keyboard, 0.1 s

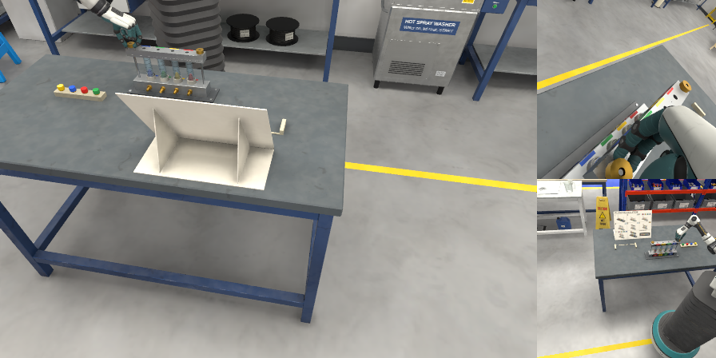R -508 620 1316, 0 100 0, 99 0 16, 19, tips 15 28 124, 24 64 125, 6 61 125, -10 40 63, -21 40 56. Base. Camera 1663, 1 71 70, 100 -1 0

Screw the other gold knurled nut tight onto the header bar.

> e6 x16 index 0 -2 -1 middle 0 -1 0 little -1 0 -1
